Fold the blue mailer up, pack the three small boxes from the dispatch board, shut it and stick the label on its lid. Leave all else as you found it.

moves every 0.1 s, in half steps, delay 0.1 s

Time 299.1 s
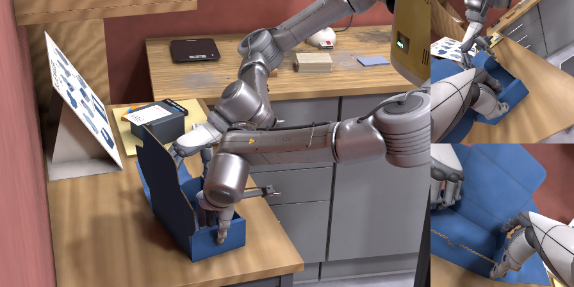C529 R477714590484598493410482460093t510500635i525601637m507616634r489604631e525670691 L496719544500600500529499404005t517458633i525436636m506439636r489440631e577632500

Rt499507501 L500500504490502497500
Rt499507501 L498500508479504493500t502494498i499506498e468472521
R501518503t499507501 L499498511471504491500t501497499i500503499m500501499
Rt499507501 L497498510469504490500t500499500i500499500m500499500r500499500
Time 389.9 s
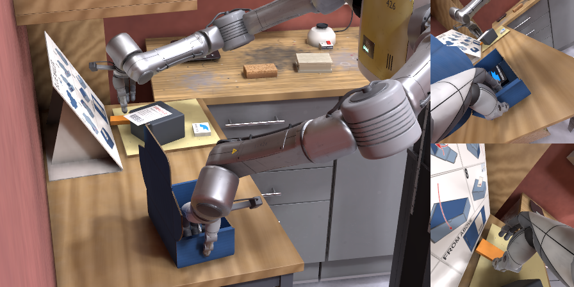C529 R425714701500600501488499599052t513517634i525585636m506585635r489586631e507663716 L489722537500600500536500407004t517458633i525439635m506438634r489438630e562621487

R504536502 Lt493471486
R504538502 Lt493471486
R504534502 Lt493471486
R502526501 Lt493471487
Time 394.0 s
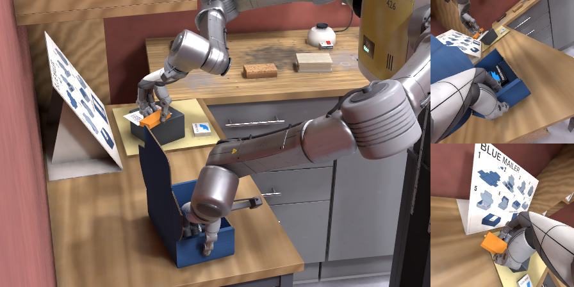C529 R458696638499600501412499548031t515527634i525573636m506574635r488574631e496642713 L489722537500600500536500407003t517458633i525439635m506438634r489438631e562621487

R549498410498462499500t501524493 Lt493471487
R549498410498462499500t501524493 Lt493471487
R545498408498460499500t501524493e486502447 Lt493471487
R542500409498460499500t501524493e487498445 Lt493471486
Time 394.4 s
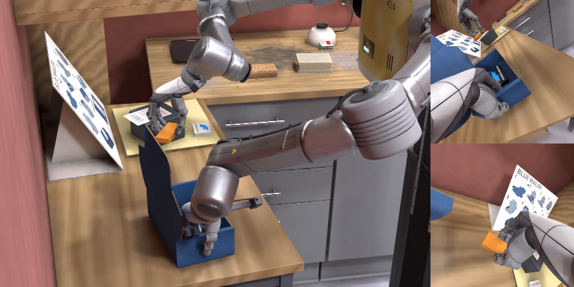C529 R468697618500600501402499521031t515527634i525573636m506574635r488574631e493644701 L489722537500600500536500407003t517458633i525439635m506438634r489438631e562621487

R534500407498462499500t501524493e489498441 Lt493471486
R529502404498462499500t501524493e490500438 Lt493471486
R525502404498462499500t501524493e491498436 Lt493471487m500508496
R523500403497462501500t501524493 Lt493471487
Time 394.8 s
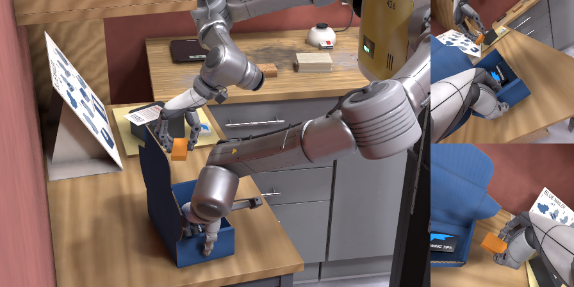C529 R474697597500600501400500492031t515527634i525573636m506574635r488574631e491643687 L489722537500600500536500407003t517458633i525438635m507438634r489438631e562621487

R521500402497460501500t501524493e501512439 Lt493471487
R519506406498462499500t501524493e504512438 Lt493471487m499507497
R514528415498472499500t500524493e508518439 Lt493471487
R510554428497484501500t500524493r501497499e515530440 Lt493471487
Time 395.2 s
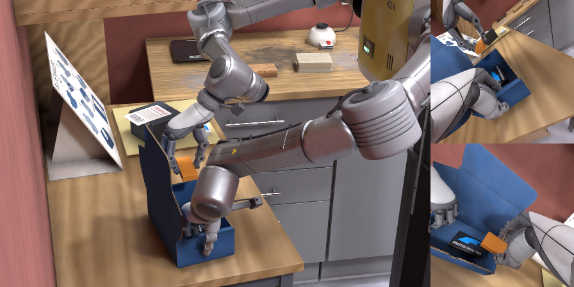C529 R478700576500600501406501466031t515527634i525573636m506574635r488574631e492645673 L489722537500600500536500407003t517458633i525438635m506438634r489438631e562621487

R504572450497492501500t500524493e519540456 Lt493471486m500508496
R498576474t500524493e521544475 Lt493471486
R498564492t500524493e517538489 Lt493472487
R499552502497502501500t500524493e514530496 Lt493472487
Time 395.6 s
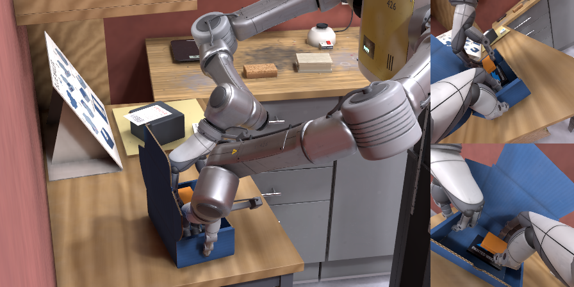C529 R479714568500600501408501462031t515527634i525573636m506574635r489574631e495653666 L489722537500600500536500407003t517458633i525438635m507438634r489438631e562621487

R498532504t500524493 Lt493472487m499507497
R500520504t500524493 Lt493472487
R501510503t500524493 Lt493472487
R501510503t500519495i499489497m500496499r500498499 Lt493472487m499508496
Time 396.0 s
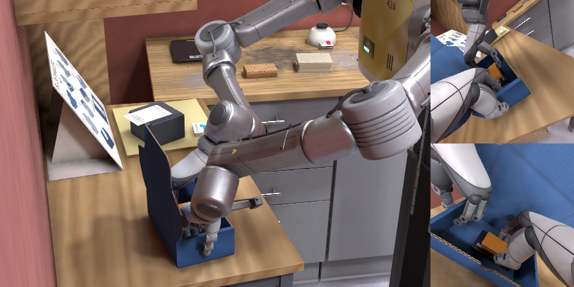C529 R478721568500600500407500463031t515527634i525573636m506574635r489574631e497656666 L489722537500600500536500407003t517458633i525438635m507438634r489438631e562621487

Rt500507498i500496499m500498499r500499500 Lt493472487
Rt500499500i500501500m500501500r500501500 Lt493472487
Lt493472487
Ri500501500m500501500r500501500 Lt493472487
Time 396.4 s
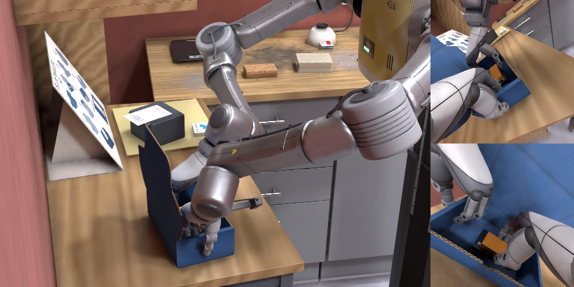C529 R478722568500600500407500463034t514524634i525575636m506575635r489575631e497657666 L489722537500600500536500407003t517458633i525438635m506438634r489438631e562621487

Rt500500499i500501500m500501500r500501500 Lt493472487
Rt500498500i500503500m500503500r500503500 Lt493472487
Rt499495500i500507500m500506500r500506500 Lt493472487
Ri500505499m500504500r500504500 Lt493472487
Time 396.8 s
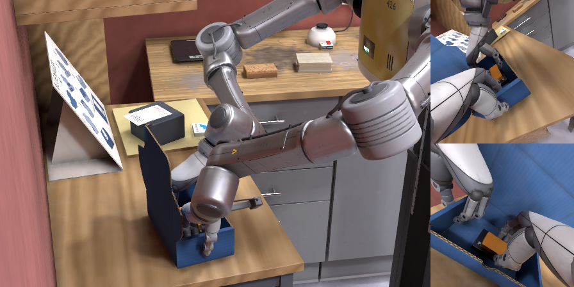C529 R478722568500600500407500463040t514522634i525578636m506579635r489579631e497657666 L489722537500600500536500407003t517458633i525438635m506438634r489438631e562621487

Rt500498500 Lt493472487
Lt493472487
Rt500501500 Lt493472487
Ri499499500 Lt493472487
Lt493472487
Lt493472487
Lt493471487
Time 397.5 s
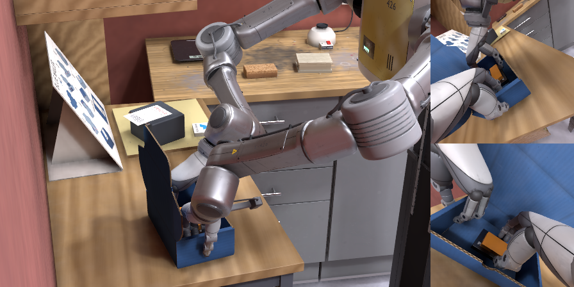C529 R478722568500600500407500463043t514521634i524580635m506581635r489581631e497657666 L489722537500600500536500407003t517458633i525438635m506438634r489438631e562621487

Lt493471487
Lt493472487
R500500504 Lt493471487
Lt493471487
Lt493471487
Lt493471487
Lt493471486
R501488503 Lt493471486
R503470504 Lt493471487
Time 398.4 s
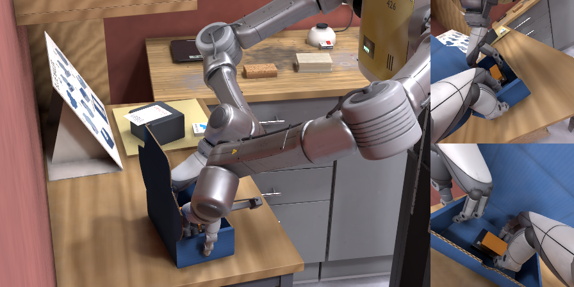C529 R478722568500600500407500463043t514521634i524580635m506581635r489581631e497657666 L489722537500600500536500407003t517458633i525438635m506438634r489438631e562621487

R504450505 Lt493471487
R505434503e484464500 Lt493471487i497517493
R506424510t500499500i500502500m500501500r500502500e481456506 Lt493471487
R510424528e480458524 Lt493471487
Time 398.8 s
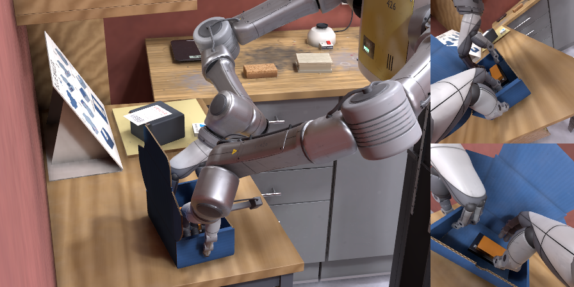C529 R479708569499600500407499463043t514521634i524580635m506581635r489581631e494650668 L489722537500600500536500407003t517458633i525438635m506438634r489438631e562621487

R506434551500494500500t500497500i500503500m500503500r500503500 Lt493471487
R493452576500482500500 Lt493471487
R483472595501472498500t500497500i500502500m500502500r500502500 Lt493471487
R475486605501466498500t500497500i500503500m500503500r500503500e499462624 Lt493471487
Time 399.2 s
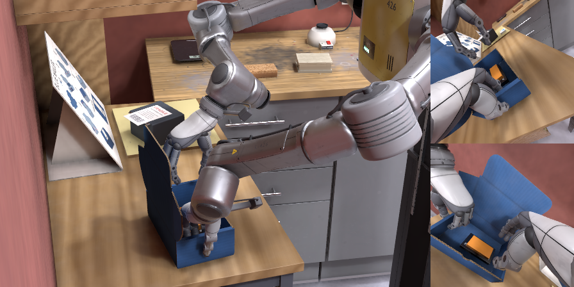C529 R478698581499600499411499455049t513518634i524583635m506584635r489584631e491643685 L489722537500600500536500407003t517458633i525438635m506438634r489438631e562621487

R472494606501464498500e508460627 Lt493471487
R474496607501464498500t500497500i500503500m500503500r500503500e518458626 Lt493471487
R479496609500464500500e527456622 Lt493471487r500503499
R488498610500462500500t499497500i500503500m500503500r500503500e535452617 Lt493471487
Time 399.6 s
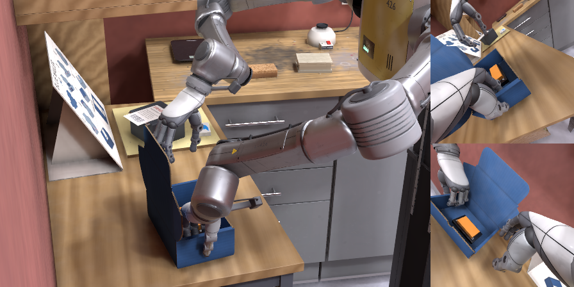C529 R473697603499600500426499433055t513515634i524587635m506587636r489587631e494634713 L489722537500600500536500407003t517458633i525439635m506438634r489438630e562621487

R500500609501462498500e539446608 Lt493471487
R509500609499462497500t499496500i500504500m500504500r500504500 Lt493471487r500504499
R516498609499464497500t500498500i500502500m500502500r500502500 Lt493471487
R518500610501464498500t499496500i500504500m500504500r500504500 Lt493471487
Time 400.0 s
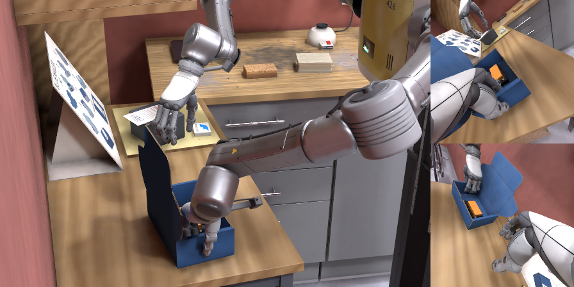C529 R474696629499600500450499413063t512511634i524591635m506591635r489591631e504622735 L489722537500600500536500407004t517458633i525439635m506438634r489438631e562621487

R518500610501464498500t500498500i500502500m500502500r500502500 Lt493471486m500508497
R517500607501462498500t499496500i500504500m500504500r500504500 Lt493471486r500504498
R517500607501462498500t500498500i500502500m500502500r500502500 Lt493471486
R517500607501464498500t499496500i500504501m500503500r500504500 Lt493471486m500507496
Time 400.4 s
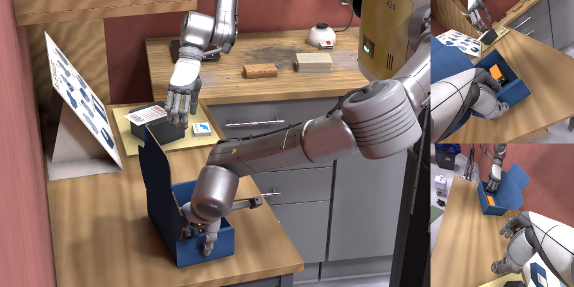C529 R477697649499600500474500404070t512508634i524594635m506594635r489594631e515605748 L489722537500600500536500407003t517458633i525439635m507438634r489439631e562621487

R517498607501466498500r500502500 Lt493471486
R519498608501464498500t499496500i500503500m500504500r500504500 Lt493471487
R520504602501464498500 Lt493471487m499507497
R517516591501466498500t500497500i500503500m500504500r500504500 Lt493471486
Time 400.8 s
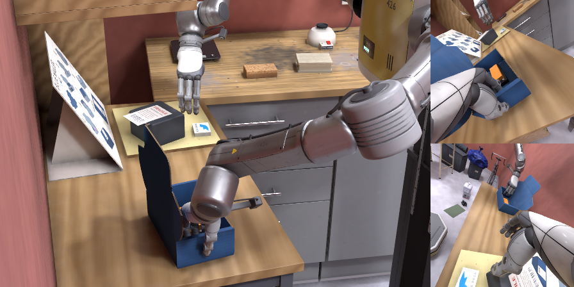C529 R481697675499600499503499400078t511504634i524598636m506598635r489599631e526598755 L489722537500600500536500407003t517458633i525439635m507438634r489438631e562621487

R514534571501472498500e505516507 Lt493471486
R509558539e483526493 Lt493471487
R504568514e472532485 Lt493471487
R503558504 Lt493471487
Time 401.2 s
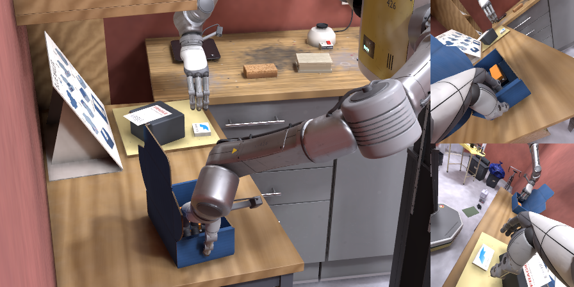C529 R482708685500600499515499401082t511502634i524600636m506601635r489601631e525603756 L489722537500600500536500407003t517458633i525439635m506438634r489439631e562621487

R503536499 Lt493471487
R503516499 Lt493471487
Lt493471487
Lt493471487
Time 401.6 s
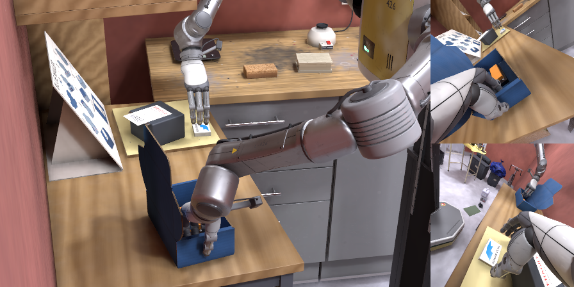C529 R483713685500600499515499401082t511502634i524600636m506601635r489601631e523606755 L489722537500600500536500407004t517458633i525439635m506438634r489439631e562621487

Lt493471487
Lt493471487
Lt493471487
R501498498 Lt493471487r500503499
R502498496 Lt493471487
Lt493471486
Lt493471487
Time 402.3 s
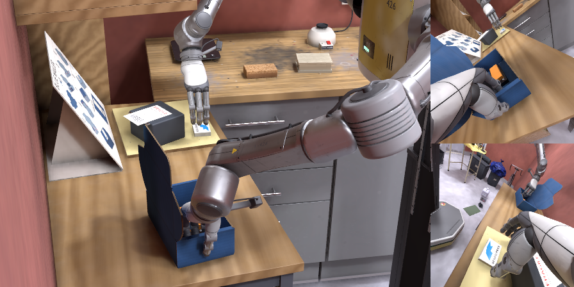C529 R482713685500600499515500401082t511502634i524600636m506601635r489601631e523606755 L489722537500600500536500407003t517458633i525439635m507438634r489438631e562621487

Lt493471487
Lt493471487
R502512501 Lt493471487
R504526502 Lt493471487
R504536500 Lt493471486r500504499
R504540500i500501500m500499500r500499500 Lt493471486
